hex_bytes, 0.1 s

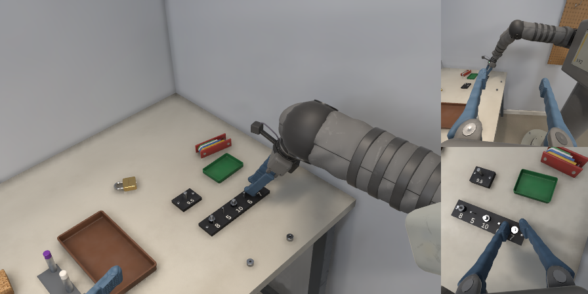R 44 874 904, -51 85 15, 29 0 96, 23. L -137 583 364, 73 7 68, 67 8 -74, 124. Camera 902, -3 63 77, 100 5 0

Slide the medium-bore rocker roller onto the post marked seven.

8218007C9800800800CFB800800801800800800000
